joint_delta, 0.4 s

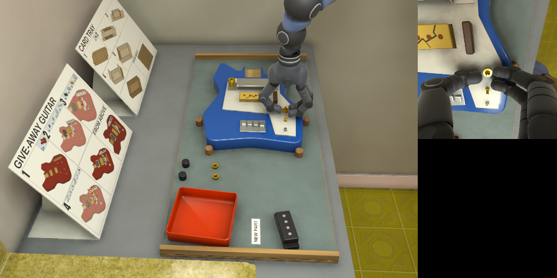R joints 122 46 -123 116 -73 16 -35, 684 -290 61, -1 0 -100, -98 -19 1, 17, tips 0 -21 158, 15 19 160, -15 18 160. Torso joints 546. Base. Camera 490 762 911, 29 -68 -67, -93 -35 -5

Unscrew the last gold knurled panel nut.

R492501511496492497719489t500504500i500494500m500494500 B500500500
